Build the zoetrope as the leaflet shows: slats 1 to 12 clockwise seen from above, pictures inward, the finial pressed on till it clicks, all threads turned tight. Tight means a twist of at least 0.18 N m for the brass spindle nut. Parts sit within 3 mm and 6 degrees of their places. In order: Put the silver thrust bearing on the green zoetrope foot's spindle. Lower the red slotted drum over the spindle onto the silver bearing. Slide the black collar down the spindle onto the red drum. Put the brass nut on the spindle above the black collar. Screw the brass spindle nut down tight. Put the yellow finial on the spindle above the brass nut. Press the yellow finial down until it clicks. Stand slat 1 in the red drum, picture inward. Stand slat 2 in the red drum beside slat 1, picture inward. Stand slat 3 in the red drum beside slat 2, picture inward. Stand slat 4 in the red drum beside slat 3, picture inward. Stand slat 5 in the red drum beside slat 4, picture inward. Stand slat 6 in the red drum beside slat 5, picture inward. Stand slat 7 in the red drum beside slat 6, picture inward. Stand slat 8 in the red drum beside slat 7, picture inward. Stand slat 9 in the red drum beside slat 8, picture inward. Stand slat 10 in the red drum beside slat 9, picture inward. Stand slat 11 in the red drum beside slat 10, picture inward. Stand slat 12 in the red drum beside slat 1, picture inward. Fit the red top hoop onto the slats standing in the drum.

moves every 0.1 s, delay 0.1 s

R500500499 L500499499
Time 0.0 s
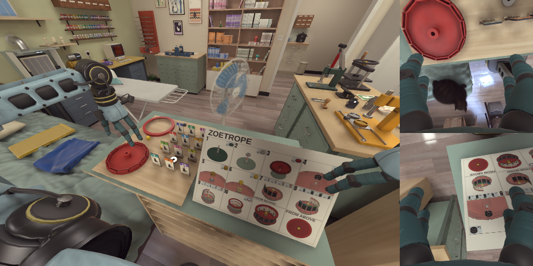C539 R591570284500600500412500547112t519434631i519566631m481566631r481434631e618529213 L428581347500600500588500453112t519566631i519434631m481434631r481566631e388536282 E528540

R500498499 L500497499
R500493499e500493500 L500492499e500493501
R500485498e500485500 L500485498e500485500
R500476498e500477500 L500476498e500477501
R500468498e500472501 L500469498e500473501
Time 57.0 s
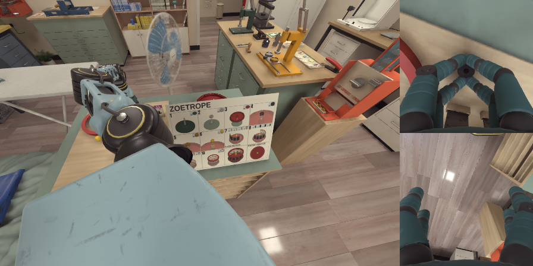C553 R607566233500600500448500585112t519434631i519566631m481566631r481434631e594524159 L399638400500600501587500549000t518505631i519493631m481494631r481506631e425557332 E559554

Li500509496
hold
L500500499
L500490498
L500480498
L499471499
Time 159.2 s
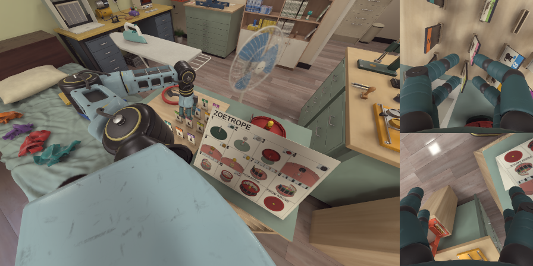C553 R606566233500600500448500585112t519434631i519566631m481566631r481434631e594524159 L485621366500600500532500595018t518517631i519483631m481483631r481517631e421559328 E559554

L467506465500521500500
L475504472499516500500
L484503483499510500500
hold
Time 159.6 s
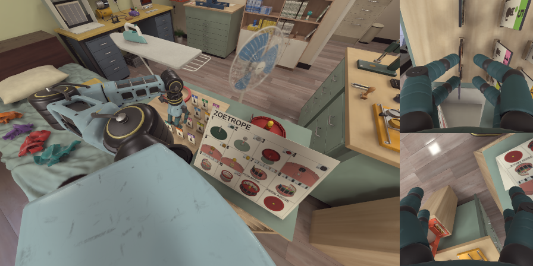C553 R607566233500600500448500585112t519434631i519566631m481566631r481434631e594524159 L475623356500600501552499586018t518517631i519483631m481483631r481517631e412559314 E559554

L496500496
Le500504498
hold
hold
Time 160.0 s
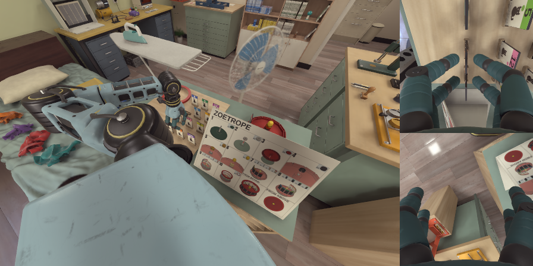C553 R607566233500600500448500585112t519434631i519566631m481566631r481434631e594524159 L474624355500600500554500584018t518517631i519483631m481483631r481517631e411559311 E559554

hold
hold
L500509499
L500518499
L500527499
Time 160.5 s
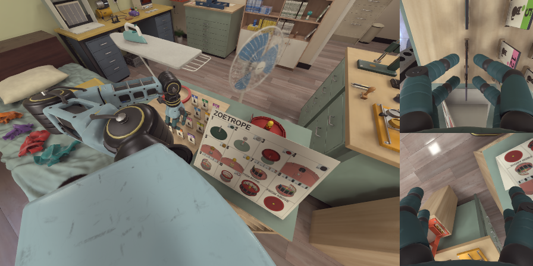C553 R607566234500600500448500585112t519434631i519566631m481566631r481434631e594524159 L474625354500600500554500584018t518517631i519483631m481483631r481517631e411560312 E559554

L499530499t500494500i500505500m500504501r500495500
L499525499
L499517499t500494500i500505500m500504500e502503503
Lt500494500i500505500m500505500r500495500
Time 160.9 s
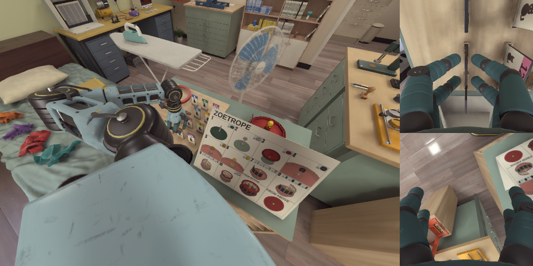C553 R607566233500600500448500585112t519434631i519566631m481566631r481434631e594524159 L474633354500600499554500584011t518513631i519486631m481485631r481514631e412559313 E559554

Lt500494500i500505500m500506500r500495500
Lt500494500i500505500r500495500
Lt500499500i500501500m500505500r500495500
Lt500498499i500502499m500502499r500497500
